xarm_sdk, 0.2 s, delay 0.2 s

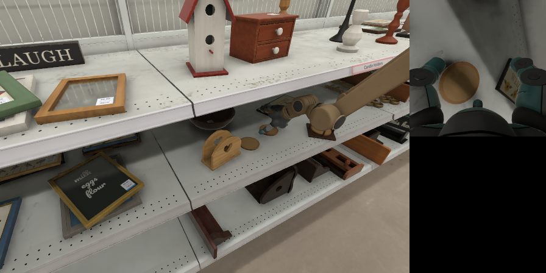R 819 -17 657, 70 1 -71, 37 -86 35, 117, tips 0 -69 120, 59 34 120, -60 34 120. Camera 223 638 1169, 72 -37 -58, -46 -89 0
arm.set_servo_cartesian([819.2, -17.4, 657.2, 153.9, -37.4, 39.8])
arm.set_gripper_position(747)
arm.move_thumb(0.0, -68.7, 120.0)
arm.move_index(59.5, 34.3, 120.0)
arm.move_middle(-59.7, 34.5, 120.1)

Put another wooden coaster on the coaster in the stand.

arm.set_servo_cartesian([819.7, -17.6, 649.8, 154.0, -37.2, 39.7])
arm.set_gripper_position(672)
arm.move_thumb(0.0, -63.1, 119.9)
arm.move_index(53.7, 31.3, 119.9)
arm.move_middle(-53.9, 31.4, 120.0)
